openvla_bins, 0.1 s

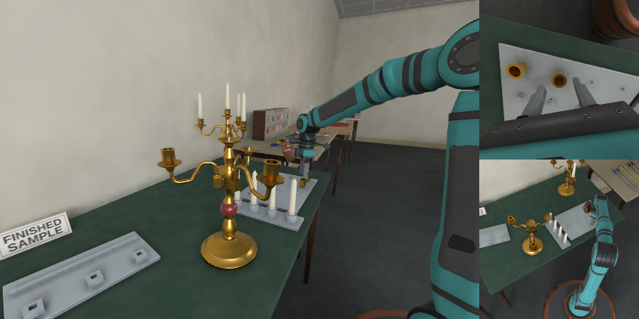R 288 63 985, -1 96 28, -6 28 -96, 53. Base. Camera 411, 1 -96 -28

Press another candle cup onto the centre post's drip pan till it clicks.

128 135 130 128 128 128 123 128 128 128
